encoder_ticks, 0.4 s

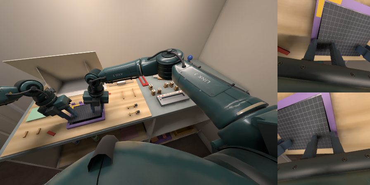R joints 90 -1 -105 73 -77 64 -108, 451 115 908, -6 24 -97, -5 -97 -24, 32. L joints 97 55 -114 98 -73 65 -142, 450 247 908, -8 -25 -96, 4 -97 25, 33. Torso joints 413. Base. Camera 107 -23 1343, 68 -20 -71, -28 -96 0
3072,2041,851,2876,1173,2772,824,32,3155,2679,747,3166,1215,2793,429,33,413,0,0,2048

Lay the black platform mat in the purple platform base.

3066,2038,852,2871,1171,2764,820,32,3148,2676,749,3164,1218,2785,425,32,413,0,0,2048
